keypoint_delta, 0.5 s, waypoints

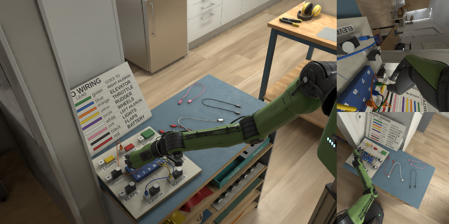R -182 956 809, -48 66 57, -79 -4 -61, 6, tips 16 31 125, 16 61 126, 6 44 74, -10 40 66. Base. Camera 1941, -3 66 75, 100 4 0

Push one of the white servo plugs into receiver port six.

R507451490496499499503499505t500500500i500500500m500500500r500500499 B500500500
